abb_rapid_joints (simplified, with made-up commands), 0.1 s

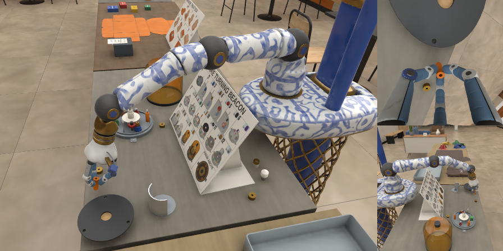R joints -17 78 -1 35 2 49 27, 750 210 56, 28 9 -96, 95 -20 25, 11, tips 0 -14 146, 12 7 145, -11 6 146. Torso joints 582. Base. Camera 635 848 722, -20 -77 -60, -97 23 4
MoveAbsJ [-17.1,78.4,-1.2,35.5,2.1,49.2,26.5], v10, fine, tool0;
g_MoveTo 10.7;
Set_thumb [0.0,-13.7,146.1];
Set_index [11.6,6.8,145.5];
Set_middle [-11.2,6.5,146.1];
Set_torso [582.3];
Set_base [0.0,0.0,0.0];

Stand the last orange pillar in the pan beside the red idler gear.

MoveAbsJ [-15.3,70.4,-1.7,46.9,2.5,46.9,27.1], v500, fine, tool0;
g_MoveTo 0.0;
Set_thumb [0.0,-6.6,142.2];
Set_index [2.6,1.8,141.4];
Set_middle [-2.2,0.5,141.1];
Set_base [0.0,0.1,0.0];
